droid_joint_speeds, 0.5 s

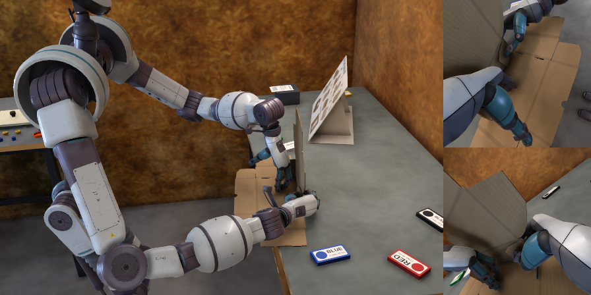R joints 30 33 -35 92 92 -23 20, 686 -37 50, 3 95 -31, 100 -4 -1, 4, tips 23 51 148, 30 75 152, 6 76 152. L joints 51 30 -49 104 46 -98 12, 584 96 55, -37 31 -87, -69 54 48, 119, tips 21 14 152, 30 -125 155, 6 -129 155. Torso joints 539. Base. Camera 487 -1345 946, -4 88 -47, 100 0 -7

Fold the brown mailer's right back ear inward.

[-0.02, 0.18, -0.03, 0.15, -0.21, 0.01, 0.23, 1.00, 0.000, -0.010, 0.002, 0.003, 0.026, 0.007, -0.001, 0.015, 0.003, 0.00, 0.00, 0.00, 0.00, 0.00, 0.00, 0.00, 0.00, 0.000, 0.000, 0.000, 0.000, 0.000, 0.000, -0.001, -0.004, -0.001, 0.000, 0.000, 0.000, 0.000]
